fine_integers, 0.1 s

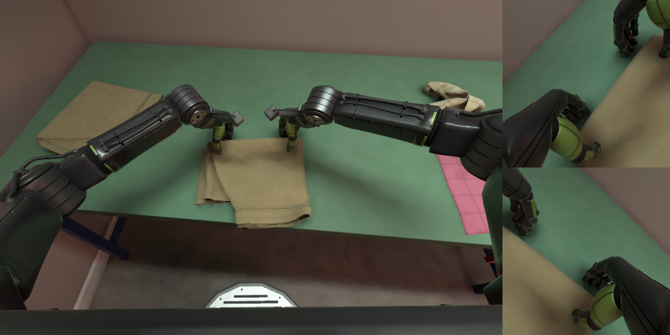R 556 -109 841, -12 6 -99, 98 16 -11, 50, tips 15 14 125, 21 80 126, 4 79 125, -13 80 122, -27 82 109. L 547 76 840, -14 -2 -99, -93 33 13, 50, tips 15 -14 124, 21 -79 125, 4 -79 125, -12 -80 121, -28 -82 109. Base. Head -1 57. Camera 94 -1 1398, 55 0 -84, -1 -100 0
55554,-10911,84132,-19611,-22853,469,5014,1493,1439,12468,2098,7964,12582,403,7942,12548,-1251,7992,12160,-2738,8194,10897,54700,7551,84010,17456,-24576,-1063,5042,1482,-1379,12445,2075,-7900,12506,385,-7941,12495,-1236,-7998,12141,-2755,-8160,10873,0,0,0,-93,9889

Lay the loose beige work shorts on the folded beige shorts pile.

55568,-11016,84129,-19617,-22861,467,5010,1491,1440,12368,2044,7906,12514,402,7930,12547,-1203,8008,12114,-2755,8235,10882,54704,7554,83975,17459,-24578,-1049,5002,1471,-1389,12446,2072,-7895,12507,384,-7943,12491,-1202,-7947,12123,-2779,-8122,10936,-9,-1,0,-81,9879
